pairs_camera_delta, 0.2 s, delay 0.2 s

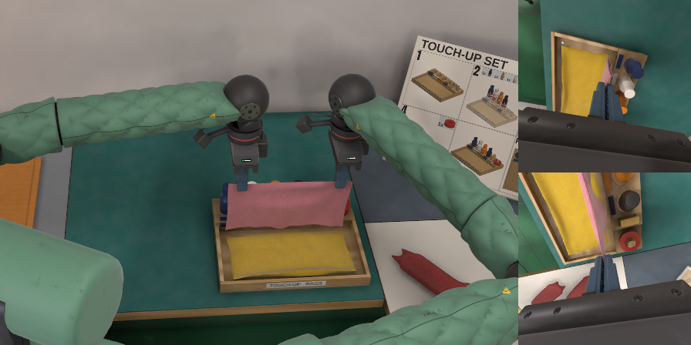R 164 16 1751, -5 76 65, -10 -65 75, 2. L -34 22 1727, -5 76 65, -11 -65 75, 2. Base. Camera 2127, 5 -76 -65

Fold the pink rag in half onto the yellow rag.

R: position x=+1 y=+46 z=+11 rotation rx=+6.6 ry=-0.5 rz=+0.4 grip=+1 | L: position x=+1 y=+47 z=+11 rotation rx=+6.9 ry=-0.4 rz=+0.8 grip=+1
